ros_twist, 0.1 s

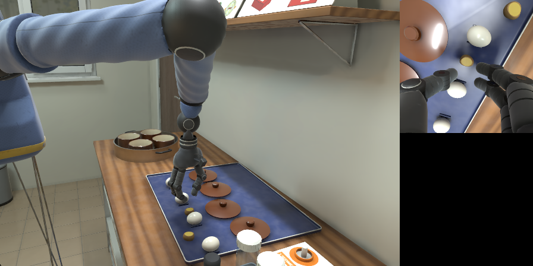R 529 -460 84, 0 0 -100, -100 6 0, 31, tips 0 -27 176, 15 26 178, -15 26 178. Base. Camera -81 -1188 599, 64 71 -29, 74 -67 2

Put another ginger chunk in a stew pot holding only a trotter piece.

twist: {linear: {x: 0.002, y: -0.022, z: -0.103}, angular: {x: 0.00, y: 0.00, z: 0.00}}
gripper: {position: 0.039}
thumb: {thumb_x: 0.000, thumb_y: -0.075, thumb_z: 0.001}
index: {index_x: 0.000, index_y: 0.069, index_z: 0.001}
middle: {middle_x: 0.000, middle_y: 0.064, middle_z: 0.001}
cmd_vel: {linear: {x: 0.000, y: 0.000}, angular: {z: 0.00}}
